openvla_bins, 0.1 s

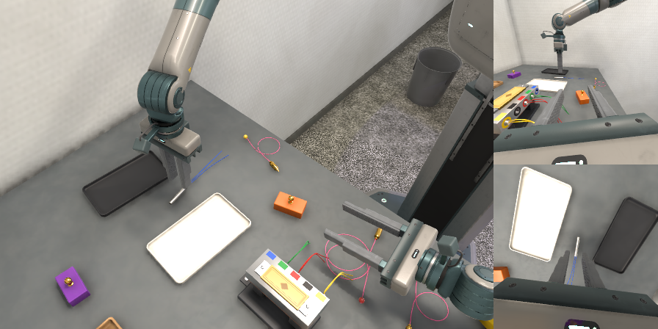R -159 32 927, 0 64 77, -83 -43 36, 31. L 187 115 788, -76 -37 53, 60 -72 36, 61. Base. Camera 797, 0 -63 -77

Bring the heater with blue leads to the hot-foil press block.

127 132 132 128 128 128 56 128 128 128 128 128 128 121 128 128 128
